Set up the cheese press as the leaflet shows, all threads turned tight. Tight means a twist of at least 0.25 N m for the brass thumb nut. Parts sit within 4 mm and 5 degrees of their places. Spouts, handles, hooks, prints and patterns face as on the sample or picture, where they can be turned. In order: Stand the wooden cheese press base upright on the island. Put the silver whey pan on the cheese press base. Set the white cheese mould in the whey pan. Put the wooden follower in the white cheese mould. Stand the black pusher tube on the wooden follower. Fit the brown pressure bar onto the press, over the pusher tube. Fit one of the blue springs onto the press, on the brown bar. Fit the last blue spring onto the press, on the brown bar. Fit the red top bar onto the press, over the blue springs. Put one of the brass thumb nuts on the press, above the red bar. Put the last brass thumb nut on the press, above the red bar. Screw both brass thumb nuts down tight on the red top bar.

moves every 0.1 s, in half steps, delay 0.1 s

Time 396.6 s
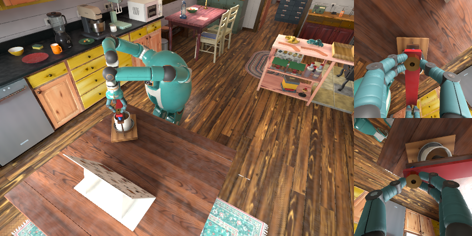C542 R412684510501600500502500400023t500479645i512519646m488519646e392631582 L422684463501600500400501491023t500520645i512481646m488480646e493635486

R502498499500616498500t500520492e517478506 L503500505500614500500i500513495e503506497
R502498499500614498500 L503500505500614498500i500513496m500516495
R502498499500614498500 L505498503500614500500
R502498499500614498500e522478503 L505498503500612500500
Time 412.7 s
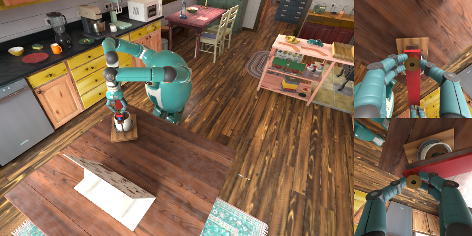C542 R413685510500600500499500400022t500480645i512519646m488519646e391632582 L422684462500600499401500488022t500520645i512482646m488479646e493635486

R500498500500518500500 L503498505502518499500
R500498500500520500500 L503498505500518498500e501494502
R500498500500520500500e506490501 L503498505500518500500
R500498500500518500500 L505498505500518500500
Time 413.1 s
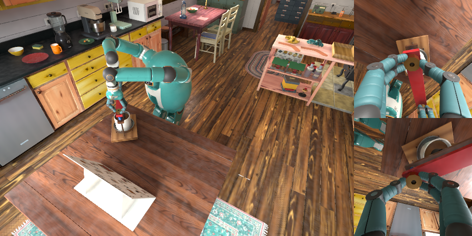C542 R413685510500600500484500401022t500480645i512519646m488519646e392631582 L422684463500600500400500503022t500520645i512482646m488479646e493635486

R502498500500518500500 L505498503500520500500
R500498500498520500500 L503498503500520500500
R500498500500520500500 L503498505500518500500
R500498500500518500500 L503498505500518500500
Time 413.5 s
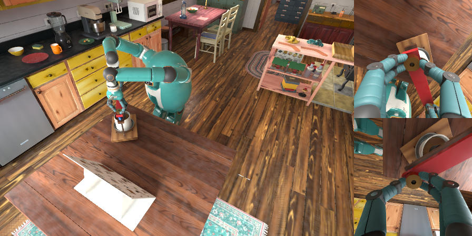C542 R413685510500600500471500404022t500480645i512519646m488519646e392630582 L422684463500600500401500517022t500520645i512482646m488479646e493636485

R500498500500518500500 L503498503500518500500
R498498500500520500500 L503498503500520498500
R500500500500496500500 L500500500500496500500
hold
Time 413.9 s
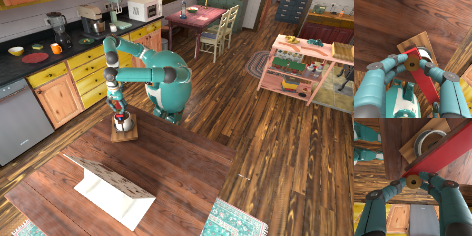C542 R413685510500600500462500407022t500480645i512519646m488519646e392630582 L422684463500600500404500526022t500520645i512482646m488479646e493636485

hold
hold
hold
R502500500500516500500 L501498502500518500500
R502500500500534500500 L501498502500534500500
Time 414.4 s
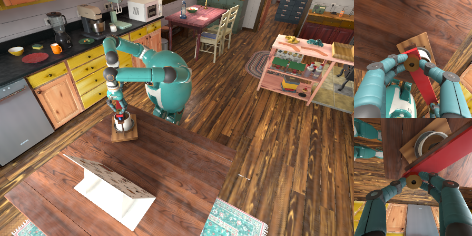C542 R413685510500600500466500406022t500480645i512519646m488519646e392631582 L422684463500600500403500523022t500519645i512482646m488479646e493636485

R500500500500540500500 L501500502500540500500
R500500500500540500500e507488504 L502500500500540500500
R500500500500542500500 L502500500500542500500
R500500500500540500500 L502498500500540500500t500468483i500522491
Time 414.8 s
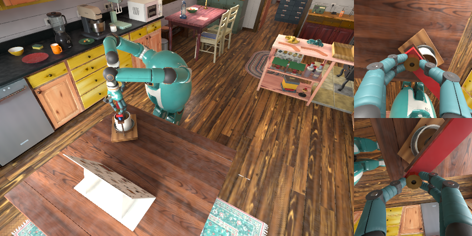C542 R413685510500600500441500420022t500480645i512519646m488519646e393629582 L422685463500600500413500549022t500520645i512482646m488479646e493637485

R498498500500526500500 L502498500500526500500
hold
hold
L500500500500500500500
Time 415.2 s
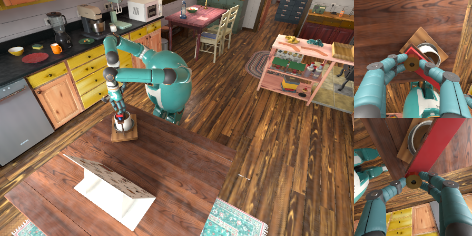C542 R413685510500600500430500429022t500480645i512519646m488519646e394628582 L422684463500600500421500561022t500520645i512481646m488479646e493638484

hold
hold
hold
L500500500500500500500
hold
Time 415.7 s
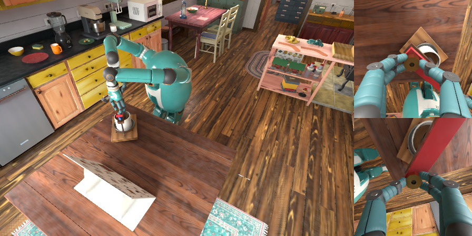C542 R413685510500600500430500429022t500480645i512519646m488519646e394628582 L422685463500600500420500561022t500519645i512481646m488479646e493638484

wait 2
Rt500531484i500476489m500475489 Lt500470484i500521492m500524491
Rt500516494i500488496m500488496 Lt500485494i500511497m500512497
Rt500499500i500500501m500500501 Lt500501500i500500501m500500501
R498500500t500498500i500502500m500501500 Lt500502500i500499500m500499500
Rt500498500i500503500m500503500 Lt500502500i500497500m500497500
Rt500498499i500504499m500504499 Lt500502499i500496499m500496499
Rt500492500i500511500m500510500 Lt500509500i500489500m500491500
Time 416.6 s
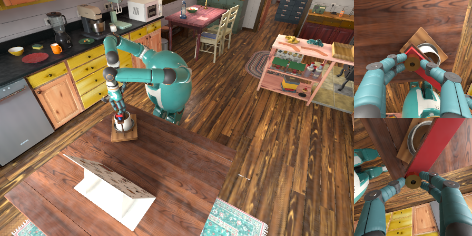C542 R413685510500600500429500429028t500476645i512520647m488521646e394628582 L422684463500600500420501560027t500523645i512480646m488477646e493638484

Rt500487500i500515500m500512500 Lt500513500i500487500m500489500
Rt500490500i500510500 Lt500510501i500490501m500493501
Rt500495500 Li500495500m500496500
Ri500501500 Lm500499500
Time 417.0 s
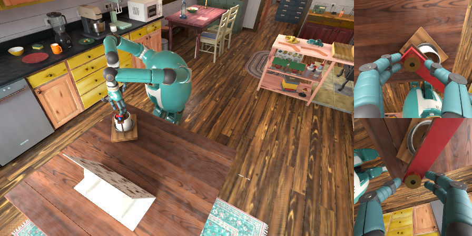C542 R413685510500600500429500430050t500466645i512533646m488532646e394628582 L422685463500600500421500561049t500534645i512468647m488467646e493638484

hold
hold
R500490500 L502490500500502500500
R500474502 L504474501500504500500
R498464518 L519462496
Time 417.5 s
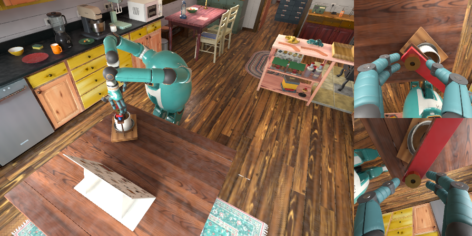C542 R413683510500600500429500430052t500465645i512534646m488534646e394628582 L422683463500600500421500561052t500535646i512466646m488466646e493637484

R490460543 L543462492
R484468568 L571470488
R481482590e454470582 L590482482
R479494598e453476588 L597492479
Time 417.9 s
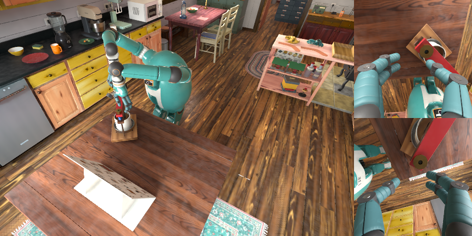C542 R410676524500600499429499430052t500465645i512534646m488534646e387622595 L436676460500600499422500562052t500535646i512466646m488466646e506634483

R480494594e458484585 L595494479500500500500
R482496576e468492568 L576498483
R488496551e483492547 L550496489
R494498527 L528498494
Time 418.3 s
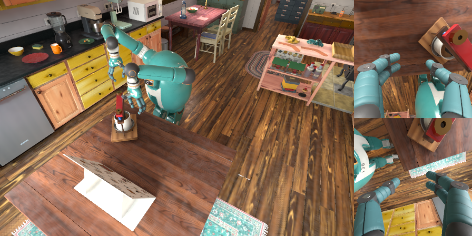C542 R407674539500600499429499429052t500465645i512534646m488534646e381619609 L452674457500600499422500562052t500535646i512466646m488466646e519635482

R496502509502500499500
hold
L500500500
hold
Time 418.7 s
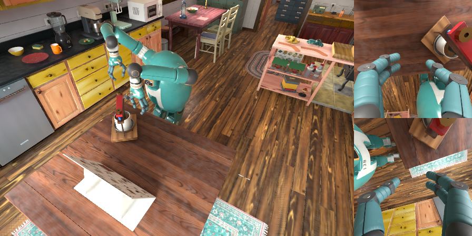C542 R406675541500600500429500430052t500465645i512534646m488534646e380619612 L454674456500600499422500562052t500535646i512466646m488466646e523635481

hold
hold
hold
hold
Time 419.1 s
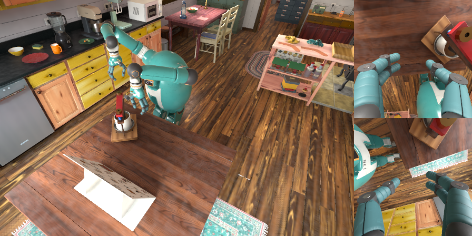C542 R406675541500600500429500430052t500465645i512534646m488534646e380619612 L454674456500600500422500562052t500535646i512466646m488466646e522635481

hold
hold
hold
hold
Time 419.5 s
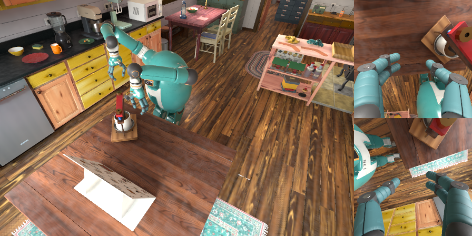C542 R406675541500600500429500430052t500465645i512534646m488534646e380619612 L454674456500600500422500562052t500535646i512466646m488466646e522635481

done
